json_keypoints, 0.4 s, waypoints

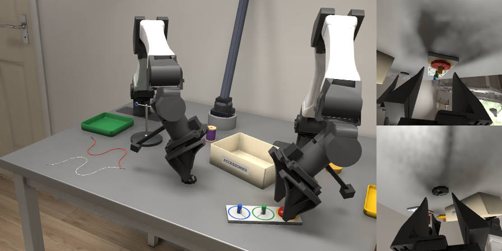R 401 71 826, -16 53 -83, -94 -33 -3, 56. L 426 319 827, 31 -57 -76, 88 48 0, 66. Camera 1087 417 1257, -83 -42 -37, -47 88 4
{"right": {"points": [420.3, 6.7, 926.0, 436.6, 83.1, 827.4, 364.9, 58.0, 825.4]}, "left": {"points": [389.3, 387.7, 918.4, 464.0, 339.7, 827.0, 388.6, 298.7, 827.1]}}

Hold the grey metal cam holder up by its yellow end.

{"right": {"points": [416.2, 9.0, 913.0, 429.1, 84.3, 814.1, 362.6, 62.4, 813.5]}, "left": {"points": [389.0, 387.4, 904.9, 462.1, 338.6, 813.3, 389.2, 299.1, 813.6]}}
